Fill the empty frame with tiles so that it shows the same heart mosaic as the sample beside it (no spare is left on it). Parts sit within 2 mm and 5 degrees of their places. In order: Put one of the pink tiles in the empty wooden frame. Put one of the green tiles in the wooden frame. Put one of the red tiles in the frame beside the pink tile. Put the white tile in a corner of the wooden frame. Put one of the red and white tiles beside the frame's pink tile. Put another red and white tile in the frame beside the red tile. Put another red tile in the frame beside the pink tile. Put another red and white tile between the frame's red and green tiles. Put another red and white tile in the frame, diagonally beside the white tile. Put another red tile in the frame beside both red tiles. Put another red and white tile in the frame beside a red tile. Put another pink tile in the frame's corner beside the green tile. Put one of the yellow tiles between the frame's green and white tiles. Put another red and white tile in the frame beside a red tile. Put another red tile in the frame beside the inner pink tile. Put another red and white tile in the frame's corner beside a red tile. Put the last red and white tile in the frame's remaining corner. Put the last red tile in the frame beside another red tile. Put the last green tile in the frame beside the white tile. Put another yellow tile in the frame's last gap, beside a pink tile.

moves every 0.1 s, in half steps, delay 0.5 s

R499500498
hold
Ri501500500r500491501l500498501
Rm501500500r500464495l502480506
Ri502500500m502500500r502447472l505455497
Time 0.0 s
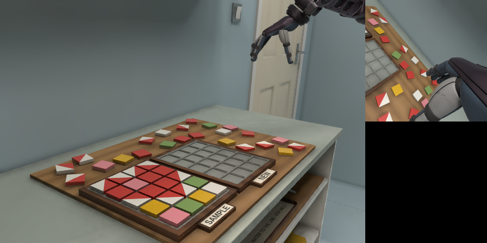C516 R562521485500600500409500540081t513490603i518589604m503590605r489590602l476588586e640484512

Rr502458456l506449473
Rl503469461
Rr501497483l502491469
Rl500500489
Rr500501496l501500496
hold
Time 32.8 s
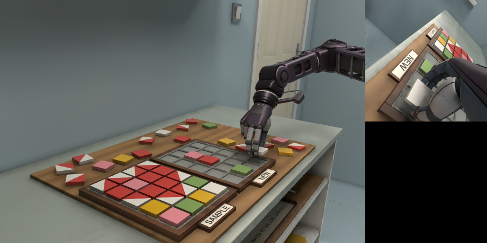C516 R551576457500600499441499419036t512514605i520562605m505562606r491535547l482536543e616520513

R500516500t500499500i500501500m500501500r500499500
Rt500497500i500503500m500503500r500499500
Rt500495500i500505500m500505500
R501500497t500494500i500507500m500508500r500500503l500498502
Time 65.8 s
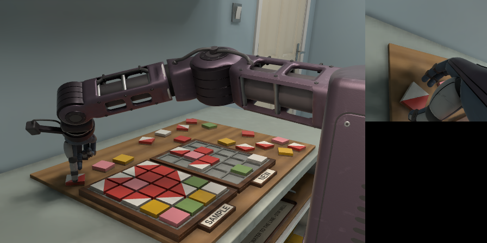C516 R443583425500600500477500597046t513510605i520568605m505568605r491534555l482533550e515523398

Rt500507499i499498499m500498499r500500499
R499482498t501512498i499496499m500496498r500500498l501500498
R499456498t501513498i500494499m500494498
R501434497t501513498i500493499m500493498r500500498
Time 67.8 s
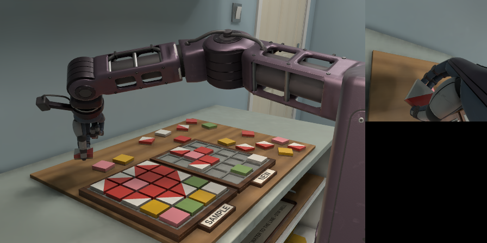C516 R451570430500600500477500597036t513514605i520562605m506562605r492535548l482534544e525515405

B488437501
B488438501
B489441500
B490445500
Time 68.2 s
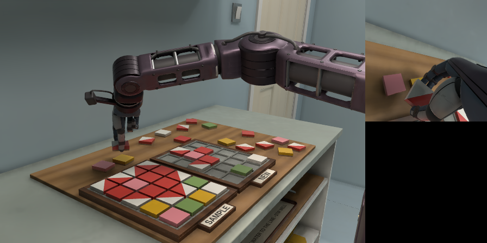C516 R471570446500600500476500597036t513514605i520562605m506562605r492535548l482534544e544515420

B491452500
B492459500
B494469500
B496479500
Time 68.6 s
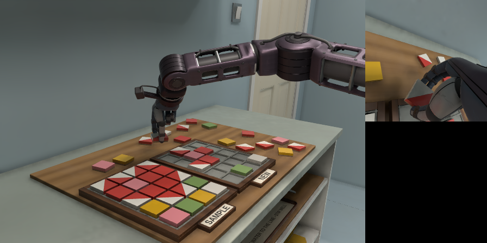C516 R493570464500600500476500597036t513514605i520562605m506562605r492535548l482534544e566515437

B498489500
hold
hold
hold
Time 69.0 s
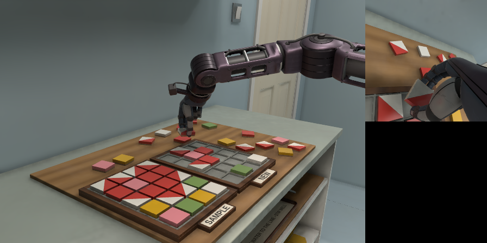C516 R508570475500600500476500597036t513514605i520562605m506562605r492535548l482534544e581515449

hold
hold
R504500494500488500500
R505500487500476500500
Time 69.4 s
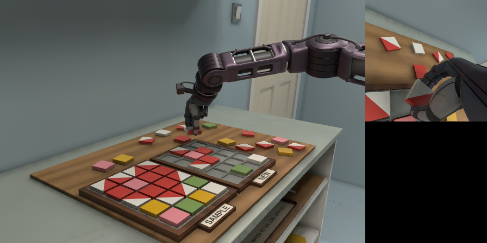C516 R509570476500600500476500597036t513514605i520562605m506562605r492535548l482534544e583515450

R508500483500466500500
R511500480500462500500
R513502479500460500500
R514504477500458500500
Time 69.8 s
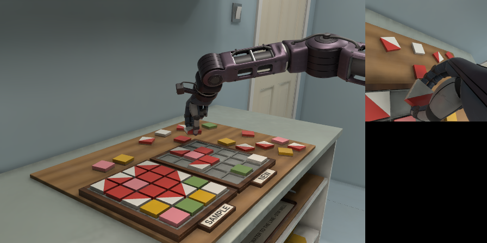C516 R510570476500600500474500596036t513514605i520562605m506562605r492535548l482534544e584515451

R514504477500458500500
R512502477500460500500e533496521
R513502479500460500500e529494518
R512502477500460500500
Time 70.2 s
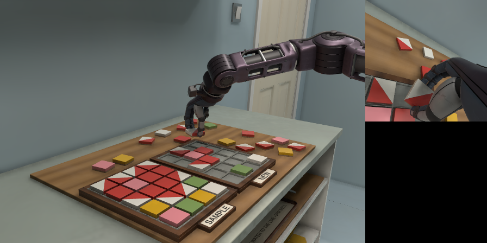C516 R512571473500600500449500586036t513514605i520562605m506562605r492535548l482534544e591513457

R514502477498460501500
R514502477498460501500
R515504478500458500500
R512502477500458500500
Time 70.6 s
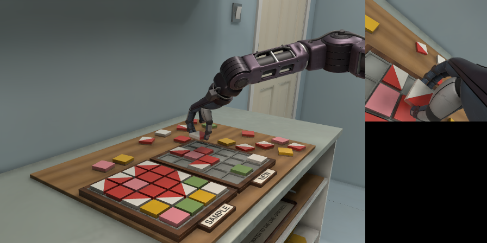C516 R515572469500600501426500567036t513514605i520562605m506562605r492535548l482534544e598512462

R512502477500460500500
R512502477500460500500
R514504477500460500500e517504508
R514504477500458500500
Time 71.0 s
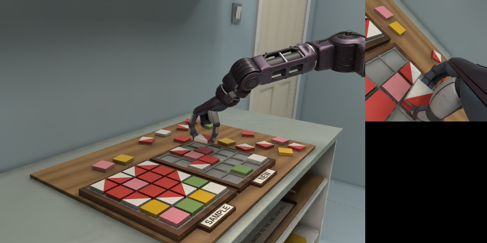C516 R517573465500600500410500543036t513514605i520562605m506562605r492535548l482534544e604514465

R512502477500458500500
R513502479499460498500
R513502479499460498500
R512502477500460500500
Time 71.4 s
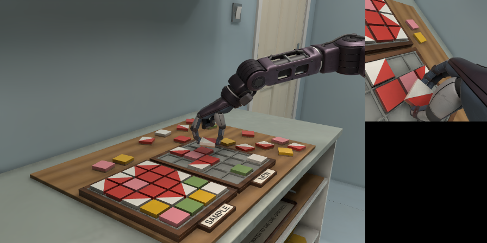C516 R520573460499600500401499515036t513514605i520562605m506562605r492535548l482534544e608515468

R514502477500458500500
R515504478500458500500
R512504477500458500500
R512502477500460500500
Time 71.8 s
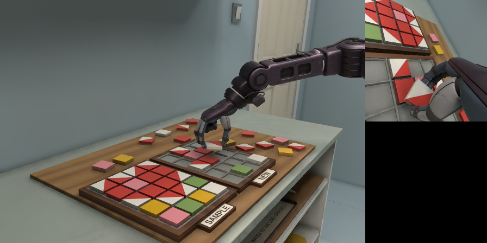C516 R523574456500600500401500486036t513514605i520562605m506562605r492535548l482534544e610518469

R512502477500460500500
R514504477500458500500e490512498
R513504479502458499500
R511502480502460499500
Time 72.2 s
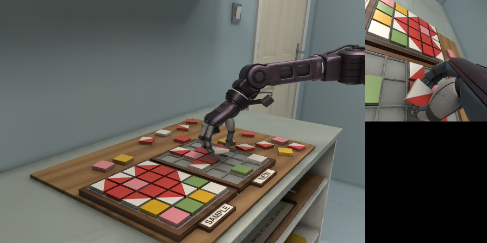C516 R525575452500600500410500457036t513514605i520562605m506562605r492535548l482534544e611523469

R508502483500466500500
R506500489500472500500
R503500492500484500500
hold
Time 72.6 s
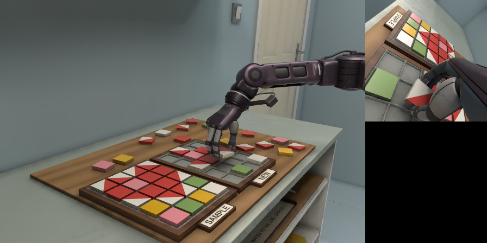C516 R528576448500600500426500432036t513514605i520562605m506562605r492535548l482534544e609526469

hold
hold
R497514497
R495526498t500510498i500495499m499495499r500501499l500501499
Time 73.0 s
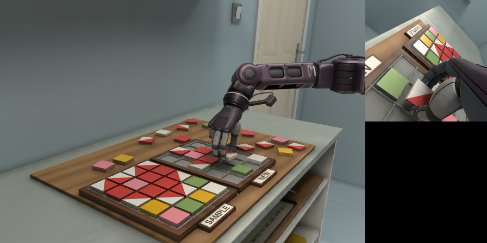C516 R529576446500600500441500419036t513514605i520562605m506562605r492535548l482534544e607528468

R497526497t500503500i500498500m500498500l500501500
R498514496t500499500i500501500m500501500r500499500l500500501
R501506497t500497500i500503500m500503500r500499501l500499501
Rt500496500i500505500m500505500
Rt500494500i500507500m500507500r500500503l500500501
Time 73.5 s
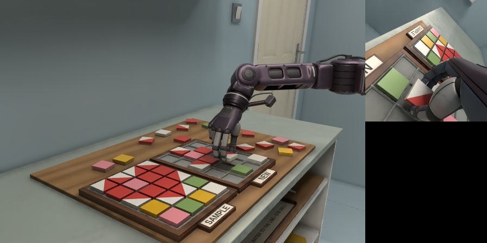C516 R529578445500600500441500419036t513514605i520562605m506562605r492535548l482534543e606530467

Rt500497500r500499503l500500501
Rl501498503
R499490498r500500505l501498503
R501476497r500500504l501499503
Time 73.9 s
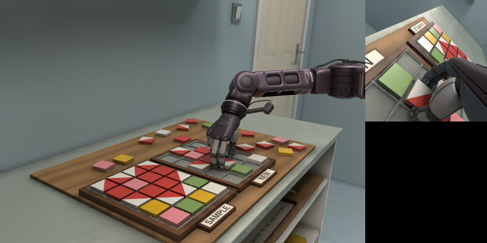C516 R529581445500600500441500419041t513512605i520565605m506565605r492535548l481534544e606531467

R506468504
R517470519502502499500r500500501l500500501e521482508
R532480539500508500500r500500501l500500501e535484516
R546490557500512500500l500500501e554488520
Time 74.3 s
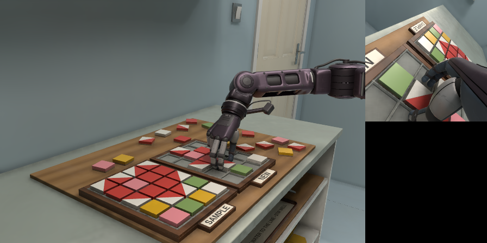C516 R529581446500600500441500419050t513508605i520571605m506571605r492534551l482533546e606531467

R558498569500514500500l500500501
R562498574500514500500l500500501
R561498576500514500500
R561500576502516499500
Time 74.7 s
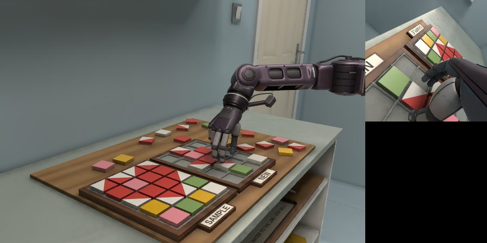C516 R531575448500600500440500420050t513508605i520571605m506571605r492534555l482533549e610527469

R561500576502516499500e558494508
R563498575500514500500
R559502573500514500500
R558514571500514500500
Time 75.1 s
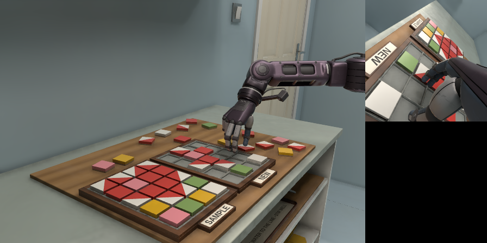C516 R543575463500600500432500426050t513508605i520571605m506571605r492534555l482533550e623528473

R550518561500512500500
R537516545502510499500
R522510526501506497500
hold
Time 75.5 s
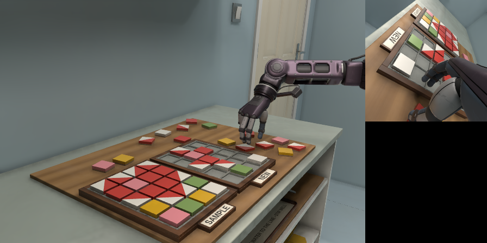C516 R556575480499600500425499434050t513508605i520571605m506571605r492534555l482533550e634528474

hold
hold
hold
hold
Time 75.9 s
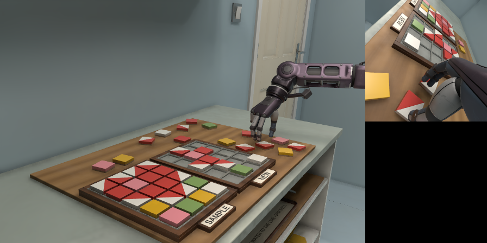C516 R565578492499600500420500441050t513508605i520571605m506571605r492534555l482533550e639530474

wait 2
R497514497
R497530497501502502500t500505500i500495500m500495500
R497532497
R499520498i500495500m500495500
R499510498t500504500i500495500m500495500
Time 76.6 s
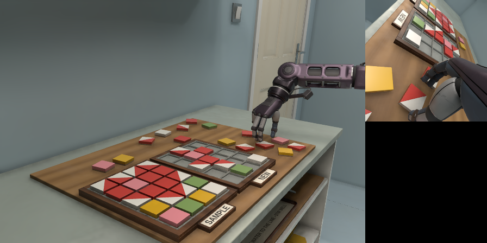C516 R566579492500600500419500441050t513508605i520571605m506571605r492534555l482533550e639530474

Rt500504500i500495500m500495500
Rt500504500i500495500m500495500
Rt500502500i499499500m500499500
Rt500507499i499498499m500498499r500500499l500500499
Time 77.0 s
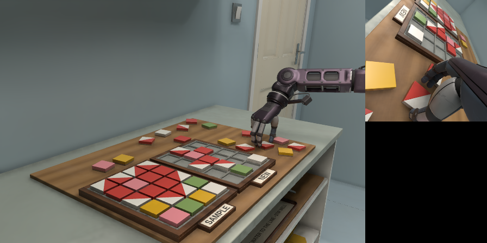C516 R565584492499600500419500442042t513512605i520566605m506567605r492534555l482533550e638533474

R501488497t501512498i499496499m499496498r500500497l501500498
R501470497t501513498i500494499m499494498e504482500
R497456493500506500500t501513498i500493499m500493498l501501498e511476500
R491454484500518500500r500500498l501500498e520476500
R482464473500530500500r500500498l500500498e524480501
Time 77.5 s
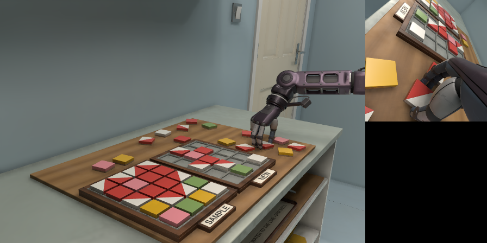C516 R565585492499600500419500442038t513513605i520563606m506563606r492534555l482533550e638533474

R472476464500538500500r500500498l500500498e522482500
R466486456500540500500e515484500
R464494452498540501500r500500498l500500498e506486499
R464498450498542501500
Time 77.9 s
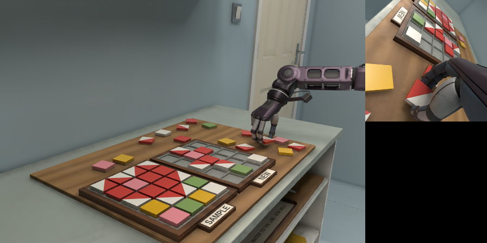C516 R564579492499600500417500444036t513514605i520562605m505563605r492534553l483533547e640529474

R462498451500542500500
R462498451500540500500r500501498l500501499
R462498451498540501500
R462498451499542503500
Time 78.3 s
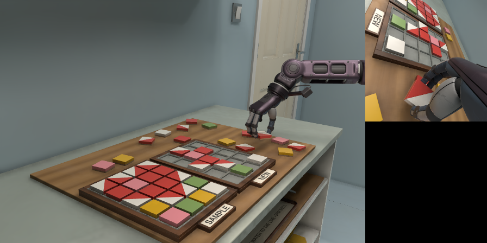C516 R559575484500600500405500468036t513514605i520562605m506563605r492534550l482533545e643525474

R464498452501542502500
R464498452500542500500r499501499l500501500
R463502453500542500500
R463504453500542500500e440494493
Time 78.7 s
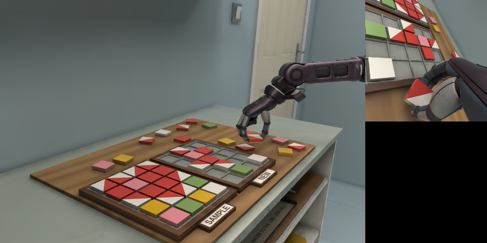C516 R551574475500600500400500497036t513514605i520562605m506563605r492534548l482534544e639522474

R463506455498542501500
R470504461498540501500
R479502470500534500500
R488500481500524500500
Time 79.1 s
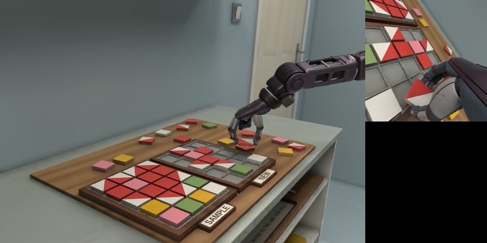C516 R543574465500600500403499526036t513514605i520562605m506563605r492535547l482534543e630521474

R494500492500512500500
hold
hold
hold
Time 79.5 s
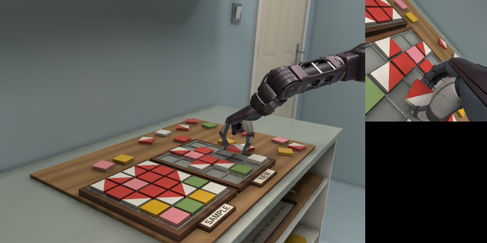C516 R536576457499600500415500552036t513514605i520562605m506563605r491535547l482535543e617520471

hold
R503516497
R507530497500502500500t500510498i499495499m499495499r500501500
R506528498t500503500i500498500m500498500r500501500
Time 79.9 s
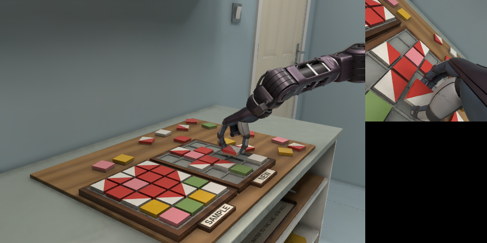C516 R535576455499600500419500559036t513514605i520562605m506563605r491535547l482535543e615521471

R503516497t500499500i500501500m500501500r500499500
R501506497t500497500i500503500m500503500r500499500
Rt500495500i500505500m500505500
Rt500494500i500507500m500507500r500500501l500500501
R499498498t500497500r500499505l500498505
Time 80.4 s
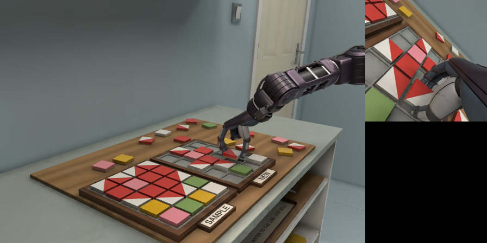C516 R536580455500600500420500560036t513514605i520562605m505563605r491536547l482535543e615523471

Rr500499504
R499490498l500500502
R501476497r500500502l501500501
R503470507502498499500l501500501
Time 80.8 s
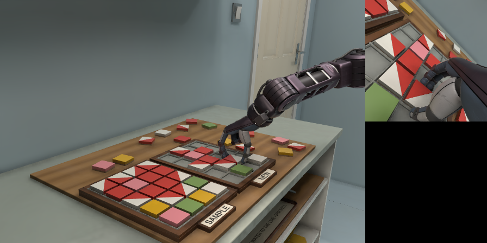C516 R536581455499600500420500560044t512510605i520566605m506567605r491535547l482535543e615524471

R511472526502494499500r500500502e527476506
R518478553500488500500r500500502l500500501
R529490579500482500500l500500501
R535496598500478500500r500500502l500500501
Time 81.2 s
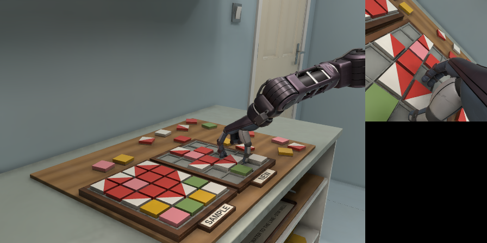C516 R536580455499600500420500560050t512508605i520571605m506571605r492534552l481533547e616523471

R537500606500476500500
R537498606500476500500
R537498606500476500500
R537498606502476499500
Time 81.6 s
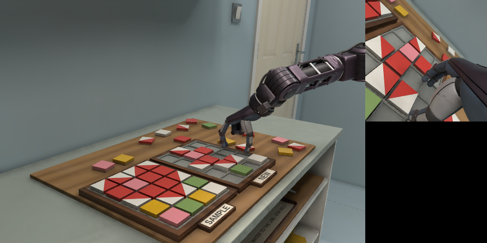C516 R539575463500600500416500555051t512508605i520571605m506571605r492534554l482533549e624520473

R537500608502476499500e511508500
R538504604502476499500
R535510598503476501500
R529516583502480499500
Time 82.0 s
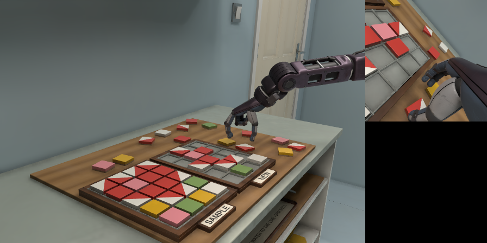C516 R546575486500600499408500540051t512508605i520571605m506571605r492534556l482533550e635522474

R520516563502484499500
R514512538502490499500
hold
R503500501
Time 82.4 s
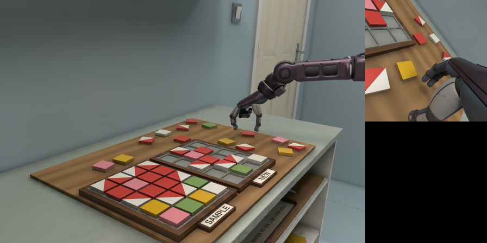C516 R554576508500600499403500524051t512508605i520571605m506571605r492534556l482533550e635526474

hold
hold
R498514496
R497528497t500505500i500495500m500495500
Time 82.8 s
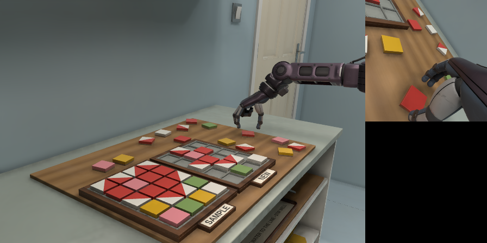C516 R558579520500600499401500514051t512508605i520571605m506571605r492534556l482533550e629529474

R498528496
R499518498501500502500i500495500m500495500
R501508497t500504500i500495500m500495500
R501502497t500504500i500495500m500495500
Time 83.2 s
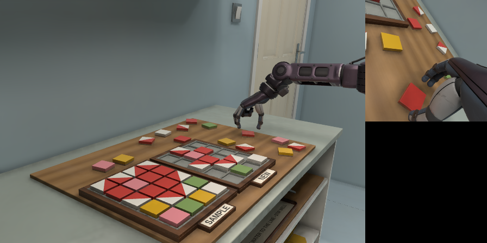C516 R558579520500600500401500515051t512508605i520571605m506571605r492534556l482533550e629530474

Rt500504500i500495500m500495500
Rt500502500i499499500m500499500
Rt501507499i499497499m500498499r500500499
R501488497t501512498i499495499m500496498r500500497l501500498
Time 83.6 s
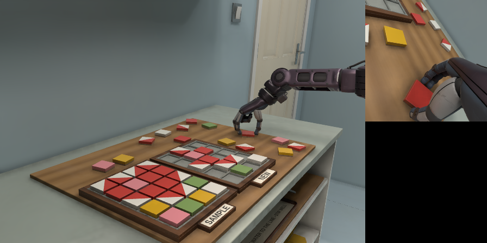C516 R558585520500600500401500514041t513512605i520565605m506565605r492534556l482533550e629533473

R499470498t501513498m499495498
R495456489500494500500t501513498i500493499m499493499
R488452472501482502500r500500498l500500498
R478462453500470504500r500500498e502486499
R468476435500464504500t500513498i499493499m500494498r500500498l500500498e499492498
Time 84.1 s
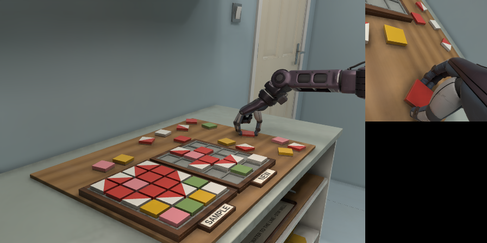C516 R558585520500600500401500514037t513514605i520563605m506563605r492534555l482533549e629532473

R458488422500460504500e494498496
R456496417500460504500r500500498l500501498e486506497
R455498415498460505500e481506497
R456498412498460505500
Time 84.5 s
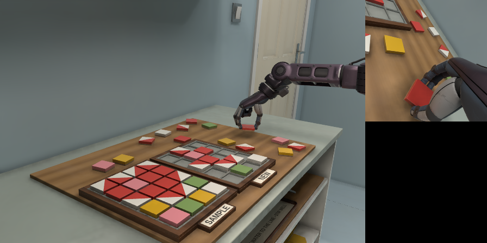C516 R556577517499600500400499506036t513514605i520562605m505562606r492534552l482533547e629529474

R457496414498460505500r500501498l500501499
R455496415496460506500
R455500415496460506500
R455500415498460505500
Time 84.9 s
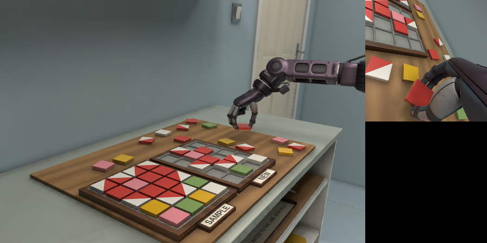C516 R548575501495600499403495478036t512514605i520562605m505562605r492534550l482534545e627529473

R458500416497460503500e445508484
R459504420497460503500r500501499l500500499e444506480
R465506432495462504500e445508478
R474508448495468504500
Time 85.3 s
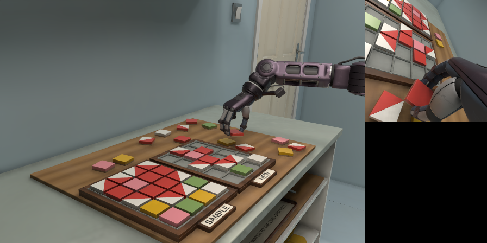C516 R538575484492600496413491451036t512514605i520562605m505562605r492534548l482535543e619531472

R484504468497478503500
R494500485
R498498496500496500500
hold
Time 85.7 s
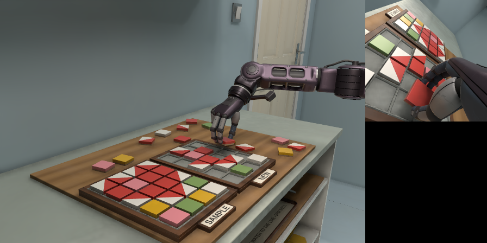C516 R529575467491599491431487428036t512514605i520562605m505562605r492535547l482535543e608533468

R501498497
hold
hold
hold
